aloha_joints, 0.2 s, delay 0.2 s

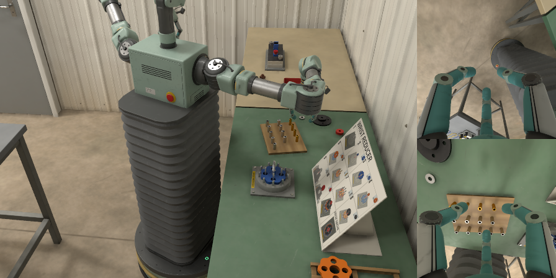R joints 113 95 -115 120 -127 108 -18, 308 -489 994, 0 1 -100, -99 -15 0, 68, tips 0 -46 147, 35 20 147, -34 20 147. L joints 142 52 -118 124 -90 104 -46, 354 250 1196, 0 0 -100, 23 -97 0, 45, tips 0 31 147, 27 -15 147, -27 -15 147. Torso joints 425. Base. Camera -1162 -959 1965, 67 45 -59, 53 -85 -4
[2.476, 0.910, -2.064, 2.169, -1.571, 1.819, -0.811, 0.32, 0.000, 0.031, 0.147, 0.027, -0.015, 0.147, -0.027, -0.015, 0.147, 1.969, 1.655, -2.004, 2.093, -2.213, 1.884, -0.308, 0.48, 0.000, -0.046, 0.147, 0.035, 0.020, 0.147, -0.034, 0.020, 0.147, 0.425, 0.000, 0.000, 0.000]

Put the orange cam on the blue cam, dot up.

[2.475, 0.910, -2.064, 2.169, -1.571, 1.819, -0.811, 0.32, 0.000, 0.031, 0.147, 0.027, -0.016, 0.147, -0.027, -0.015, 0.147, 1.946, 1.690, -1.998, 1.889, -2.218, 1.858, -0.010, 0.30, 0.000, -0.031, 0.147, 0.024, 0.014, 0.146, -0.025, 0.014, 0.146, 0.425, 0.000, 0.000, 0.000]
